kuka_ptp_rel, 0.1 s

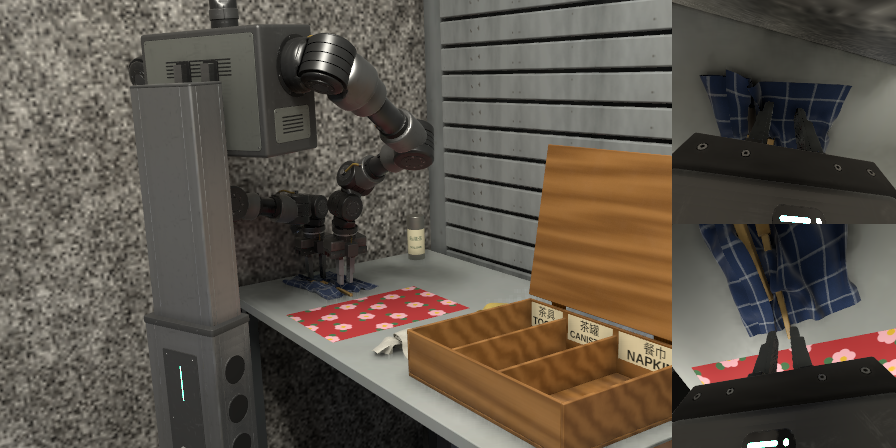R joints 58 6 -105 80 -59 -28 95, 415 -26 49, 5 9 -99, 90 -43 0, 18. L joints 18 -7 -14 65 16 -84 64, 512 146 13, 0 0 -100, 90 -43 0, 30. Torso joints 943. Base. Camera -1256 -1229 639, 79 58 -21, 58 -81 -6

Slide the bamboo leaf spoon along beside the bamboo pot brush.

R: PTP_REL {A1 -0.83, A2 0.20, A3 -0.15, A4 -1.24, A5 1.34, A6 0.27, A7 -1.24}
L: PTP_REL {A1 -0.01, A2 0.00, A3 -0.08, A4 0.03, A5 0.03, A6 -0.02, A7 0.04}
L: GRIP(29.9)
